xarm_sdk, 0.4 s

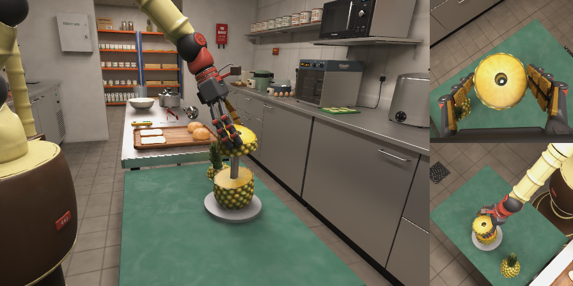R 697 116 1081, 50 -10 -86, -20 -98 0, 106. Camera 694 -578 1299, -9 94 -33, 99 10 2
arm.set_servo_cartesian([696.6, 115.5, 1081.1, 179.9, -30.6, -11.3])
arm.set_gripper_position(680)

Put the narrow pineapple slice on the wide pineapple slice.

arm.set_servo_cartesian([695.3, 114.8, 1064.1, 179.8, -30.3, -12.4])
arm.set_gripper_position(646)
